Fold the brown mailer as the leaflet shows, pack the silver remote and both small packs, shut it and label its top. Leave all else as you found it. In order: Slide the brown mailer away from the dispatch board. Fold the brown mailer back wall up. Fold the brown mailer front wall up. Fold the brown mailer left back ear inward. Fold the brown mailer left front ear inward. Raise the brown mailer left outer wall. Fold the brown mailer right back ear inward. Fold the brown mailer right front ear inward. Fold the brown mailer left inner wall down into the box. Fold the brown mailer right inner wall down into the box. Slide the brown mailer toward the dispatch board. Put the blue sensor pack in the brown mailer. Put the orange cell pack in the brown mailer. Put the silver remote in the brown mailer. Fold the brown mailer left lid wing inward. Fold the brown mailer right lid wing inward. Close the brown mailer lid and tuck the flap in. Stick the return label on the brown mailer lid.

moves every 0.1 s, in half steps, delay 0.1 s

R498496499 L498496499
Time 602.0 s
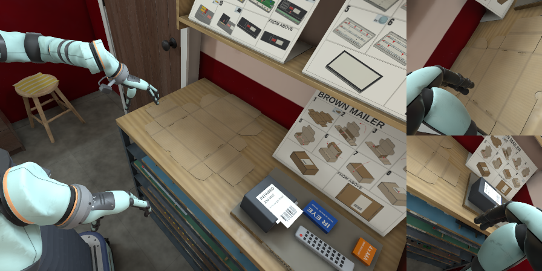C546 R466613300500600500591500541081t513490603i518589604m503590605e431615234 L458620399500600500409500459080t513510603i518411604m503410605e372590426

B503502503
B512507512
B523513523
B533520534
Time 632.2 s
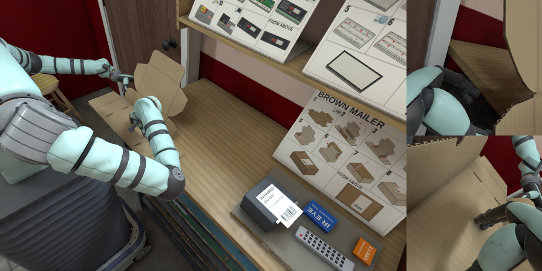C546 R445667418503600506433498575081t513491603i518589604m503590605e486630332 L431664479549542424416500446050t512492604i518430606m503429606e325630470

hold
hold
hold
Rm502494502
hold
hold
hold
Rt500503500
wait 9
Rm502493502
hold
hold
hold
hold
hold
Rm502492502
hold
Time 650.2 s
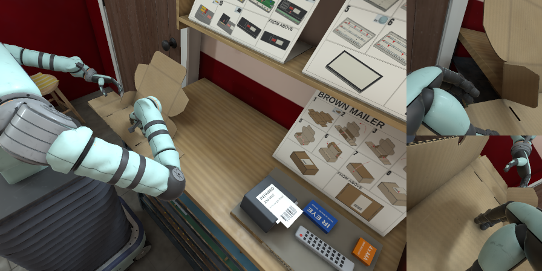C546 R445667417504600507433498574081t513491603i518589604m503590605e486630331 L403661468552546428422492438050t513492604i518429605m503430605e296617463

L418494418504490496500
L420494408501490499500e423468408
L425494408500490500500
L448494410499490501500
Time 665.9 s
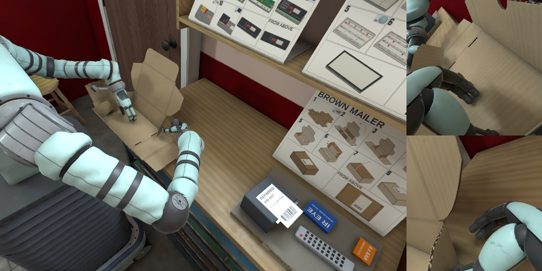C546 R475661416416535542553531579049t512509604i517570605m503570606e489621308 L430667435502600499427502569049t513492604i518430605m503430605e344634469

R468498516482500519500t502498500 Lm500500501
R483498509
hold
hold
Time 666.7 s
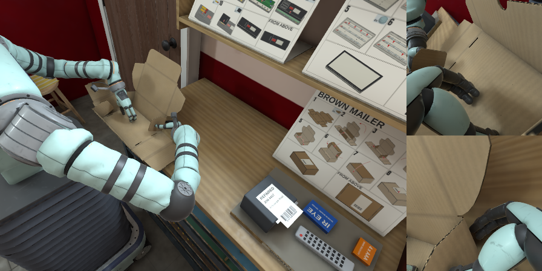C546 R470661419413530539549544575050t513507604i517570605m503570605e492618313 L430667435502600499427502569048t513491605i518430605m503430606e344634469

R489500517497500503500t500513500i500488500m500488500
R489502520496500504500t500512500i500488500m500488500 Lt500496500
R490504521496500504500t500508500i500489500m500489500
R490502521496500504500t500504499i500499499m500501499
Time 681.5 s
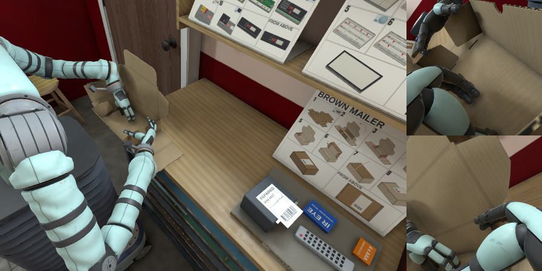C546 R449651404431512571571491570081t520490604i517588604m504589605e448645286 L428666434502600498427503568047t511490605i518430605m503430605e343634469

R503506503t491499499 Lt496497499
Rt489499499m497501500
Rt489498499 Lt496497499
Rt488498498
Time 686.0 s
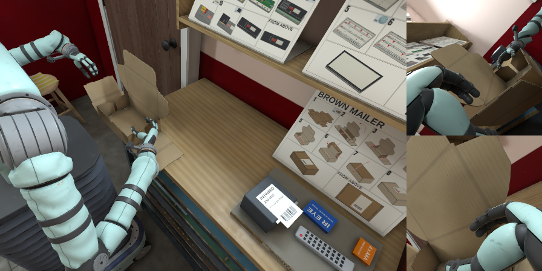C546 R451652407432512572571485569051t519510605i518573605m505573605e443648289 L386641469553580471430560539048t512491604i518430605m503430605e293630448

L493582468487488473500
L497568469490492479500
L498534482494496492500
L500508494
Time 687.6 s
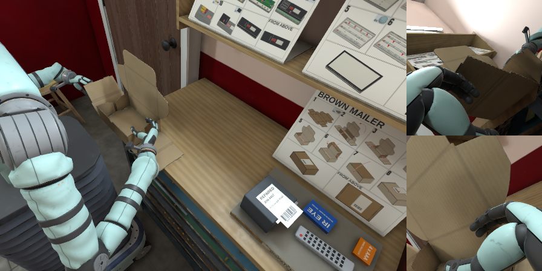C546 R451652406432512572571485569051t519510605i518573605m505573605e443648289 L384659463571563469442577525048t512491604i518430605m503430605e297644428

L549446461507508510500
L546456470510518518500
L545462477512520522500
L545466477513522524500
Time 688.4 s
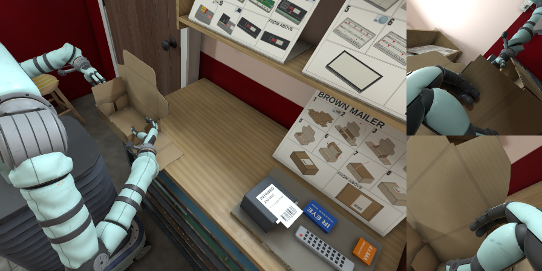C546 R451652407432512572571485569051t519510605i518573605m505573605e443648289 L403644450545583467433555550047t512491604i518431605m503431605e305636453

L539498480519518521500
L537506480521516521500i500498500
L532516481523510522500i500497500e560486539
L528528483524502524500i500496500
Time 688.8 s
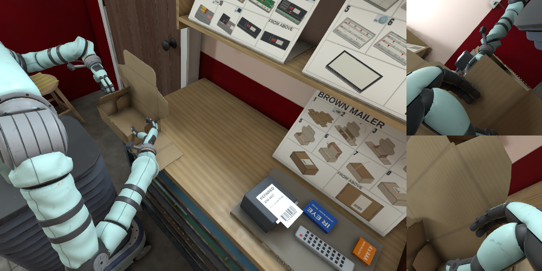C546 R451652407432512572571485569051t519510605i518573605m505573605e443648289 L412645445523595477433532567046t512491604i518433605m503431605e321630469

L520540488524500524500i499496500
L511548497523500522500
L501550504514498514500i500499500
L493550510i500501500m500500501
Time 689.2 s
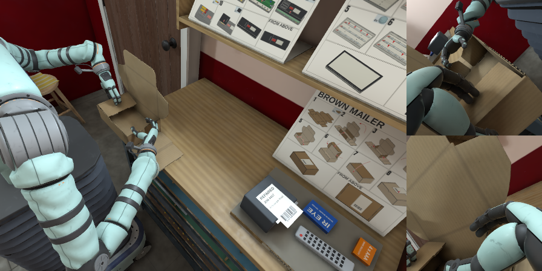C546 R451652406432512572571485569051t519510605i518573605m505573605e444648289 L415655444506600493430509571049t512491604i517429605m504430605e328629472

L487546513494500494500
L485538513487500487500i500502500
L490522507491500489500i500503500
L497506503m500501500
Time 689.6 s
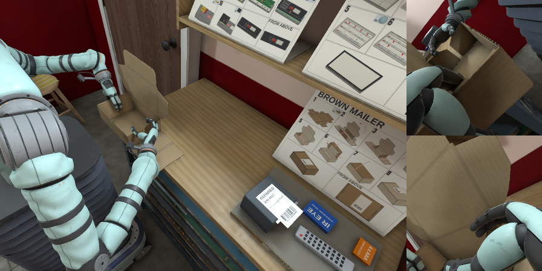C546 R451652406432512572571485569051t519510605i518573605m505573605e444648289 L413664446511599488431516570049t512491604i517428605m504429606e322634466

L499498501500500500500i500504500
hold
Lm500503499
Li500505500
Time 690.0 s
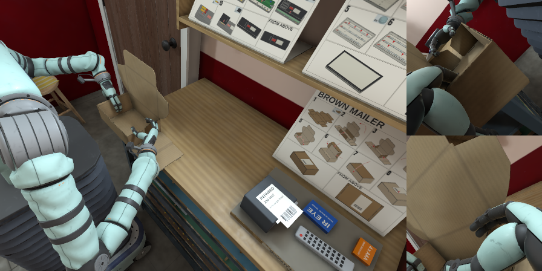C546 R451652406432512572571485569051t519510605i518573605m505573605e444648289 L413664446512599488431517570050t512491604i518429605m504428606e322634466

L499500501501500501500t500497500i500502500m500501499
L504502499507500507500t500495500i500501500
L507502496513500513500e524496510
L507502496513500513500t500496500m500500501
L506500497510500510500t500496500
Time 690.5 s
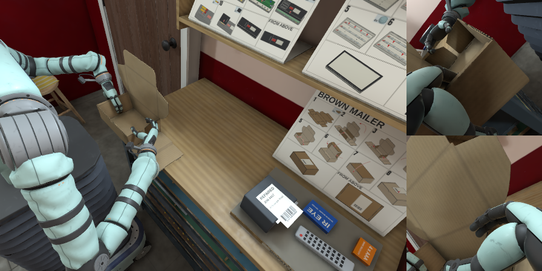C546 R451652406432512572571485569051t519510605i518573605m505573605e443648289 L414665446507599492430510571046t512487604i518429605m504429605e325633467

L504500499506500506500t500496500
L501498499
Lt500497500
Lt500497500
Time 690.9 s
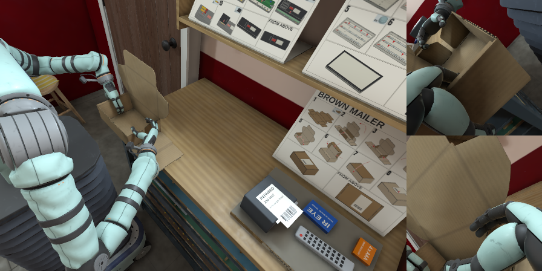C546 R451652406432512572571485569051t519510605i518573605m505573605e443648289 L414665446502600497430504571042t512484605i518429605m504428606e328632469

Lt500497500
Lt500497500
Lt500497500
Lt500497500
Lt500497500
Lt500497500
Lt500497500
Lt500497500
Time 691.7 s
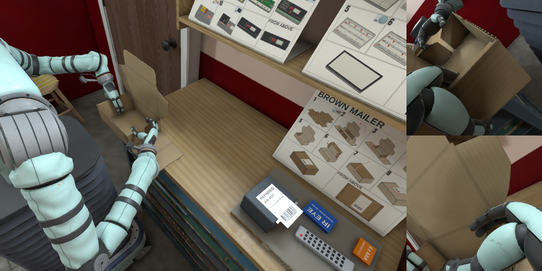C546 R451652406432512572571485569051t519510605i518573605m505573605e443648289 L414665446502600497430504571035t513476605i518429605m504428606e328632469

hold
Lt500498500
Lt500498500
Lt500497500
Lt500497500
Lt500497500
Lt500497500
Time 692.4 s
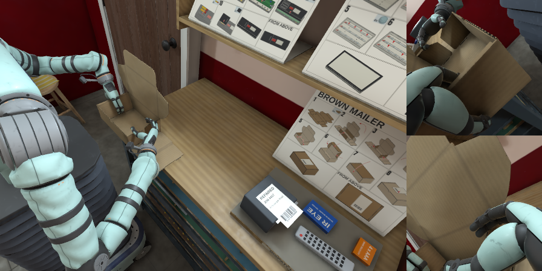C546 R451652406432512572571485569051t519510605i518573605m505573605e443648289 L414665446502600497430504571030t513471605i518429605m504428606e328632469

Lt500497500
Lt500501499
L499498501t501489496i500510500m500505499
Lt502477489i500518498m500510498
L497498500t504469483i499524495m500513497
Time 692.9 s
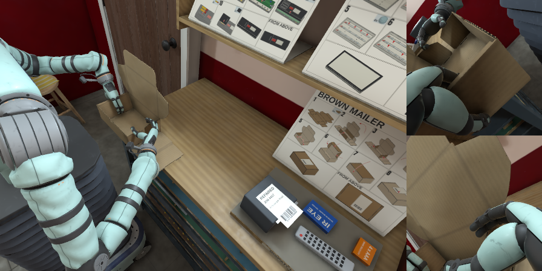C546 R451652406432512572571485569051t519510605i518573605m505573605e443648289 L414665446502600497430504571026t513469604i518430605m504429605e328632469

L496498501t504472484
Lt504472485i499522495m500510498
Lm500509498
Lt504474486
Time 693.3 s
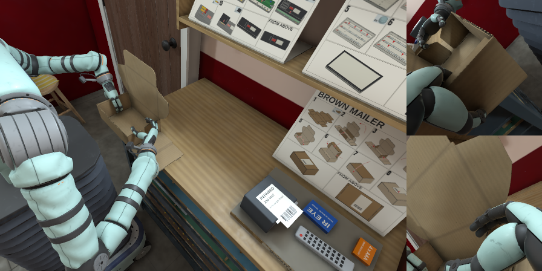C546 R451652407432512572571485569051t519510605i518573605m505573605e443648289 L413665447503600497430504571012t513463602i517439604m503437604e327632469

Lt504474486i500516496m500505499
Li500515496m500505499
Li500516495
Li500517495m500506499
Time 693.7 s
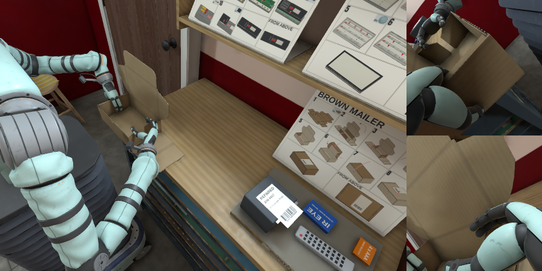C546 R451652407432512572571485569051t519509605i518573605m505573605e443648289 L413665447502600497430504571004t514458601i517442604m503441603e327632469

L501498496499500499500t502480489i500515495
L503502494490500490500t502484492i500513497m500504499
L504508493481500482500t501486493i500510497m500502499
L503510494486500486500t501488494i500509498
L503514494t501488495i500506499m501500500
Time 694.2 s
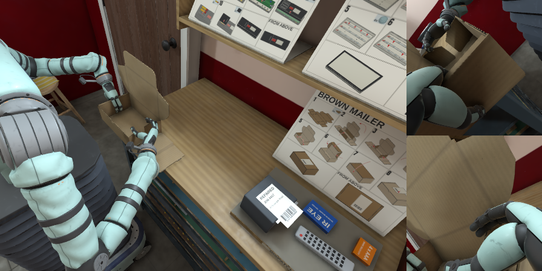C546 R451652407432512572571485569052t519509605i518573605m505574605e443648290 L414666446511599489430515570004t513460602i517444604m503442603e324635465

L501516496t501488495i500504499m500499500
L501518496t502487494i500504499m500499501
L501518496t502487494
L501518496
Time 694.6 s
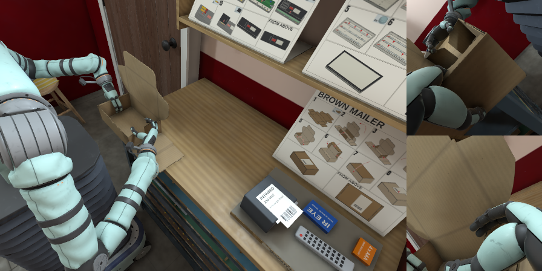C546 R451652406432512572571485569052t519509605i518573605m505574605e443648290 L414666446511599489430516570006t513461603i517444604m503442603e324635465

L501520496t502487495i500503499
hold
L501520496
R503504500 Lt502488495m500499500
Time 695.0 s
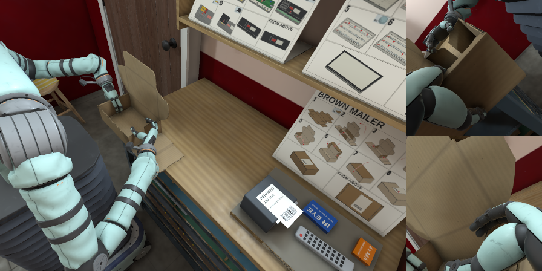C546 R451652406432512572571485569052t519509605i518573605m505574605e443648290 L414667446511599488430516570006t513462603i517444604m503441604e324635465

L501520496
hold
L501520496
hold
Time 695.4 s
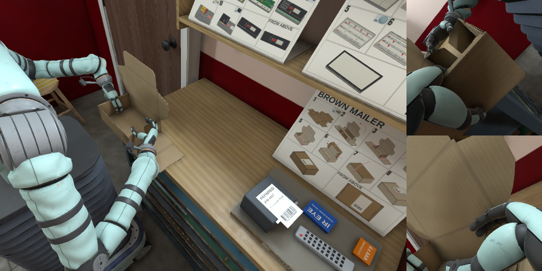C546 R451652406432512572571485569052t519509605i518573605m505574605e443648290 L414667446511599488430516570007t513462603i517444604m503440604e324635465

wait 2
Lt501494498i500501500
L500516497t500499500i500500501
Lt500501500i500499500m500499500
L500512500t500501500i500498500m500498500
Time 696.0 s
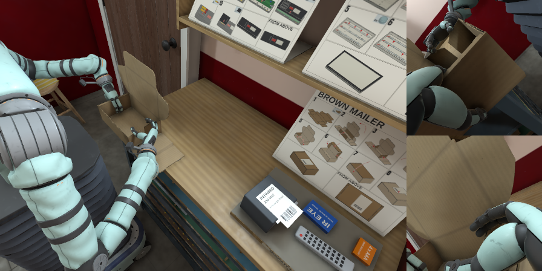C546 R451652406432512572571485569052t519509605i518573605m505573605e443648289 L414667445511599488430517570009t512464604i517444604m503440604e324636465

Lt500501499i500497499m500497500
L499508501t500502499i500497500m500496500
L499506501t500515500i500489501m500491501
L499500501t501529500i500480501m500486501
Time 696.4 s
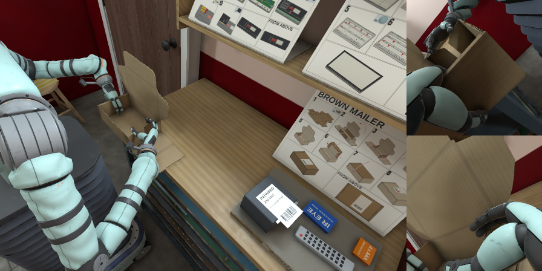C546 R451652406432512572571485569051t519509605i518573605m505573605e443648289 L414667445512598487431517570013t512466603i517441604m503437604e324636465

L500476500506500503500t501524501i501477500
L503446500510498507500t500515500i501481499m500494500
L507422498511498511500i501495500m500501500
L514414494511498511500t500501500i500506501m500503500
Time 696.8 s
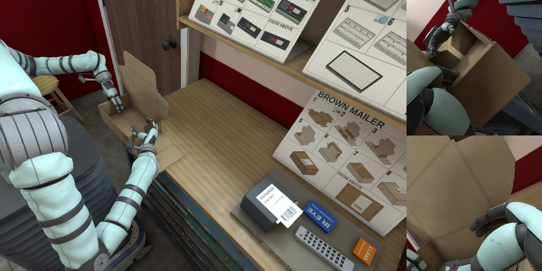C546 R451652406432512572571485569052t519509605i518573605m505573605e443648289 L415659446508599493430511570057t513491604i518416604m503425605e327629472

L529426478509498508500i500511501m500504500e560460539
L546446458504498507500i500510501m500504500e577482522
R501502499 L557482444500500503500i500507500e579510499
R501498499 L557520441497500497500i500505500
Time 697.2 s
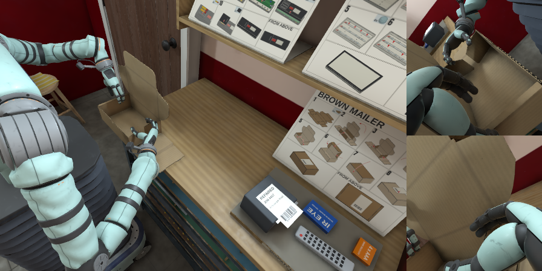C546 R451652406432512572571485569052t519509605i518573605m505573605e443648289 L421646441502600498428503569051t513491604i518426605m503428605e338623477

R500492500 L536558460
R500486497 L511582486
R503484489 L499584499500500497500
R508486480t499498500 L496572499
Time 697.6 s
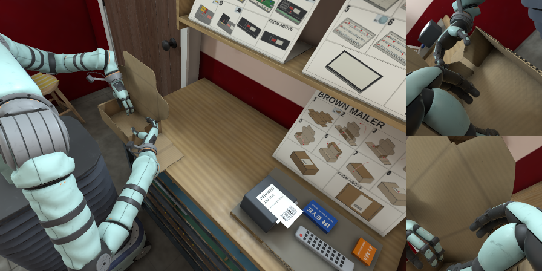C546 R452650406432512572571485569054t514507605i518573605m503573605e445647289 L429657433502600497428504569048t513491604i518430605m503430605e345632471

R521494462 L497546497
R526500456 L499518499
R490498513 L499498499500500500500
Lt500499501
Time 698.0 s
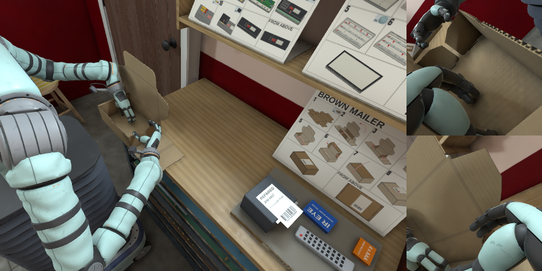C546 R455649399432512572571485569056t513505605i518573605m503574605e443646286 L429667433503600498428504570049t512492604i518431605m503430605e343636467

R492496514
hold
Lt499500500
R500498494
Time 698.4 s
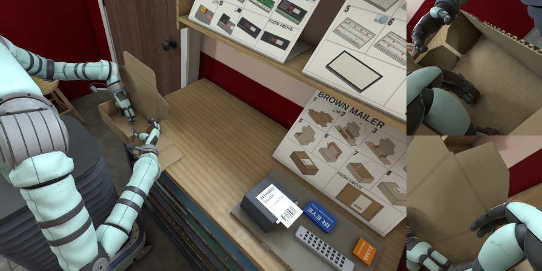C546 R453649403432512572571485569056t513505605i518573605m503574605e444646286 L429666433503600497428504569047t514490605i518431605m503430605e343636467

R507498484 L499502499
R512498473 L497504500
R515498467 L497506500t499500500
R518500464501498499500 L497510500
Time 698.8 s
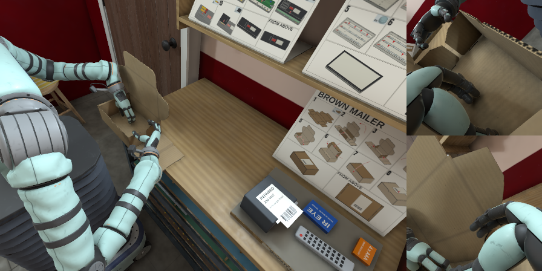C546 R455649400432512572571485569056t513505605i518573605m503574605e443645284 L429666433503600497428504569048t513491604i518431605m503430605e343636467

R526502453 L497514500
R529502450 L497516500
R518500470
hold
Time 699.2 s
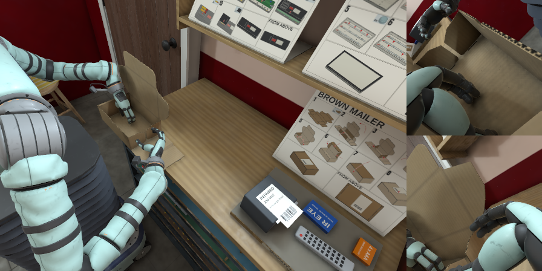C546 R461649389431512572570484570056t513505605i518573605m503574605e439643279 L429667433502600498428503569048t511491604i518431605m503430605e344636467

Lt501500501
hold
Lt501500501
Ri500499500m500499500 L497516503497500497500t502500501
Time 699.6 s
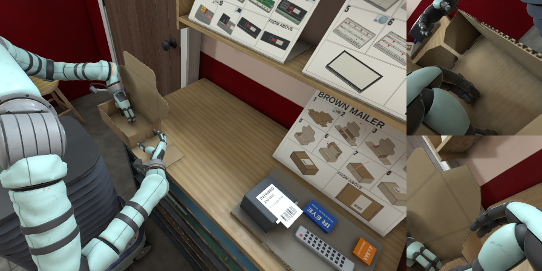C546 R461650389431512572570484570056t513505605i518573605m503574605e439643279 L429667433502600498428503569048t512491604i518431605m503430605e344636467

R497504492496494484500t500503500i500496500m500496500
R491510477491484466500
R488514469490478456500
R488514466490476453500t500501500m500499500
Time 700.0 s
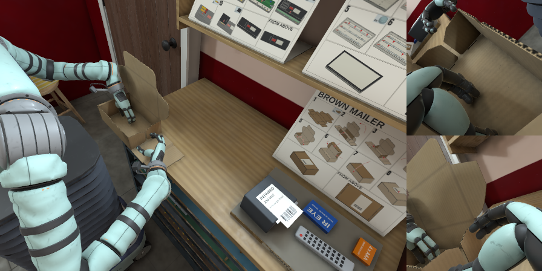C546 R460652385429526566561476575050t513507605i518570605m503570605e440641277 L429667433502600499428502569048t512491604i518431605m503430605e344636468

R487512468490476453500t500509499i500493499m500496499
R484514468488478455500t500501500i500501500m501500500
R485516466488478455500i500501500 Lt502501500
R487514468490476453500m500502501
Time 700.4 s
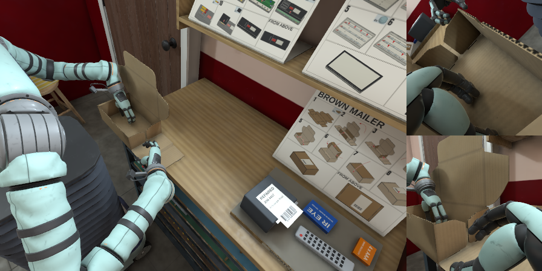C546 R457657375436559548533464587046t513511605i518568605m504569605e445633271 L429667433502600499428502569048t512491604i518431605m503430605e344636468

R487516470490476453500
R490520473490478453500 Lt502501501
R494526475505490460500
R497532475528504471500
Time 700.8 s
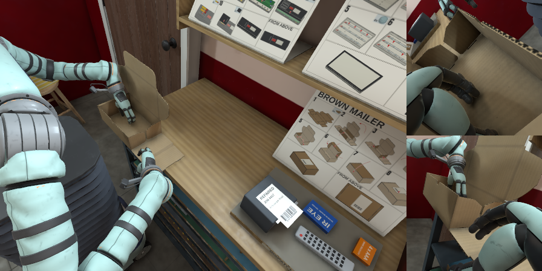C546 R455663368454580539508460591048t513509605i518569605m503570606e442630267 L429667433502600499428502569048t513491604i518431605m503430605e344636468

R501540476542512477500
R507544479545514477500
R510546481544514478500
R510548484544514478500
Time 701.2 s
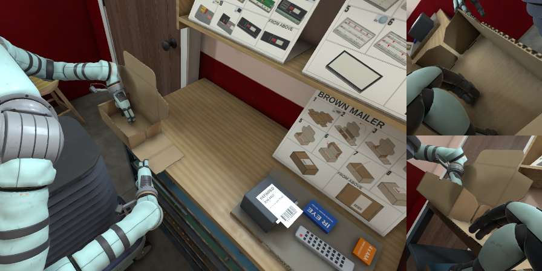C546 R457672364472568568506431572048t513509605i518569605m503570606e418640273 L429667433502600499428502569047t512490604i518431605m503430605e344636468

R510548484545514477500 L499516501
R510548484545514477500 Lt503502501
R518540496538514481500e495538559
R526528511528510486500e512536556
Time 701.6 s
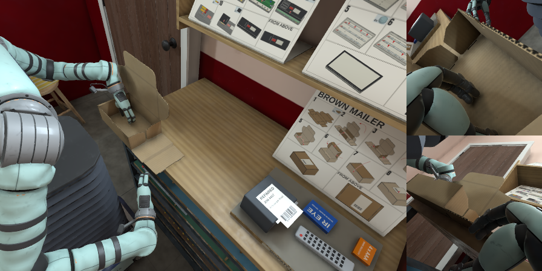C546 R461682361490544589500410544048t513509605i518569605m503570606e411648286 L429667433502600499428502569048t512491605i518431605m503430605e344636468

R534514528514504491500e523530551
R540502542
R529496534500500500500
R511496514 Lt503501500
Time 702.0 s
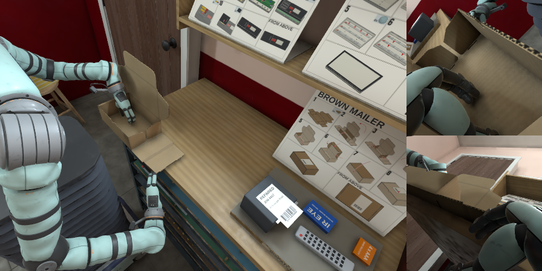C546 R467684367493537592497407537048t513509605i518569605m503570606e416653294 L429667433502600499428502569048t513491605i518431605m503430605e344636468

hold
hold
R500450503490492499500
R499406507483484497500
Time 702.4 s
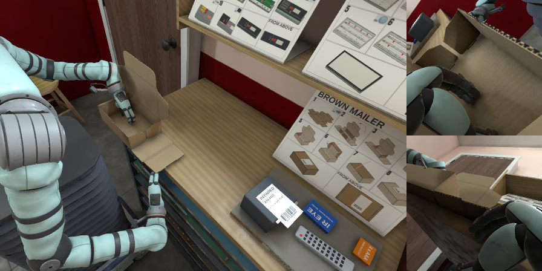C546 R468680368491540591496409540048t513509605i518569605m503570606e417652293 L429667433502600499428502569048t513491604i518431605m503430605e344636468

R497398514480480497500
R496406521480480497500m500500499
R492416531479478496500
R491424538477474495500
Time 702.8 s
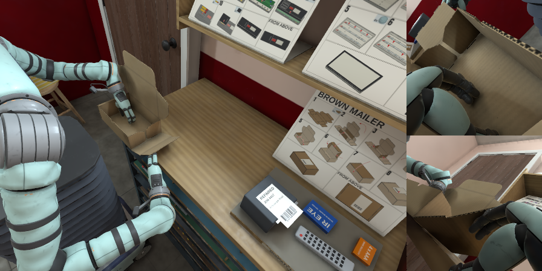C546 R467660372479555581486417554048t513509605i518569605m503569605e425647283 L429667433502600498428503569048t513491604i518431605m503430605e344636467

R488436544477474492500
R485448550476476490500
R485454553476476490500
R484458554476476488500m500501501 Lt503500501
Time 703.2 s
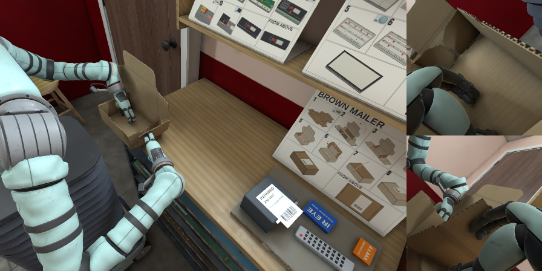C546 R464649382469571564469429564048t513509605i518569605m503569605e446642282 L429667433502600499428503569048t513492604i518431605m503430605e344636468

R479466558476478488500i500501500m500502501
R477474558477478486500
R475480557477476483500
R475486554476478482500 Lt502499501
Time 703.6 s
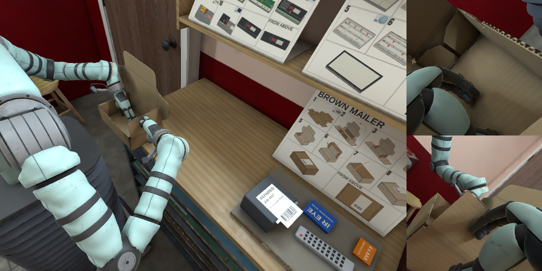C546 R460644392468583546453444568048t513509605i518569605m503570606e463638289 L429667433502600499428502569048t513492604i518431605m503430605e344636468

R479494547476480482500e572476573
R482502541477482480500
R481516537476488479500
R482528533473494476500i500503500
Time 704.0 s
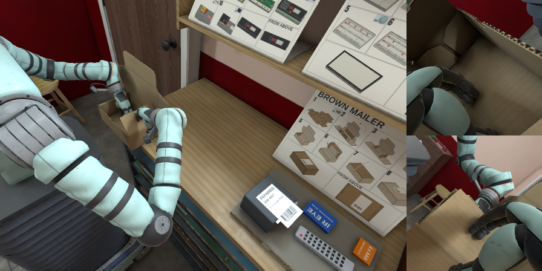C546 R455645401478595523435468569048t513509605i518568605m503570605e482631308 L429667433502600499428502569048t513492605i518431605m503430605e344636468

R486538526474498475500m500501500
R493546516477500478500i500501500
R501550504484500485500
R508552494491500492500i500499500
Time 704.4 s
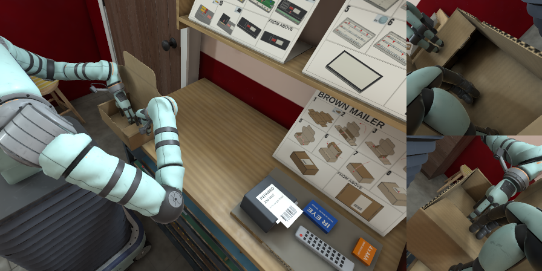C546 R454654405492599507431489571049t513509605i518570605m504570605e486629317 L429667433502600499428502569047t513491605i518431605m503430605e344636468

R513548487504500504500m500499500
R514540486513500513500 Lt501500500
R507524490511502508500
Ri500498500m500498500
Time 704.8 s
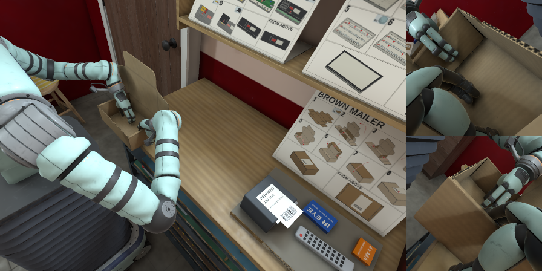C546 R457664402488599511431484571050t513509605i518571605m504571605e482633312 L429667433502600499428502569047t513491605i518431605m503430605e344636468

R500500500500500500500 Lt501500500
Ri500497500
Rm500497500
R500498500499500499500t500502499i500499500m500499500e497504503
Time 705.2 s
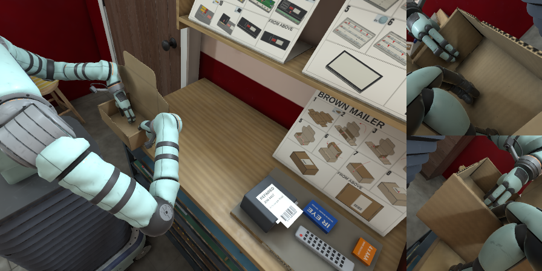C546 R457664402488599512432483571050t513509605i518571605m504571605e480634311 L429667433502600499428502569047t513490604i518431605m503430605e344636468

R499500504493500493500t500504499m500500501
R494502509487500487500t500504500m500501500
R494504509487500487500t499505500
R496502507490500490500t499504500 Lt501500501
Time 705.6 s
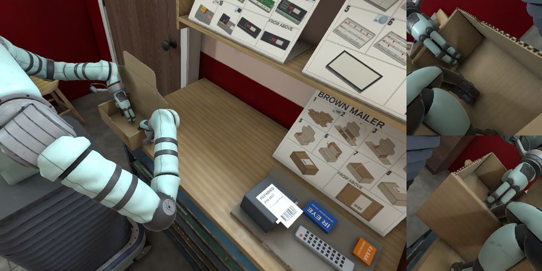C546 R456665403494600506431492572047t513512604i518571605m504572605e482634314 L429667433502600499428502569048t513491604i518431605m503430605e344636468

R496498504494500494500t500504500
Rt500504500
hold
Rt500503500
